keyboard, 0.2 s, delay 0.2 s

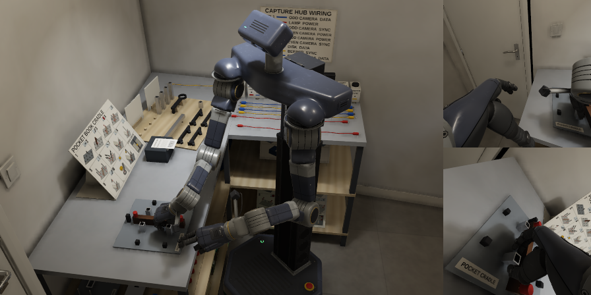R -272 1216 1131, 6 97 25, -98 2 18, 31, tips 15 24 124, 24 70 126, 6 70 125, -10 41 64, -21 39 58. L -135 1063 927, -45 80 39, 86 28 43, 96, tips 15 12 123, 23 -106 124, 6 -106 125, -10 -40 66, -21 -39 60. Base. Camera 1260, -3 60 80, 100 5 0

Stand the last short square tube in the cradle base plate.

R> a5 r22 w23 z7
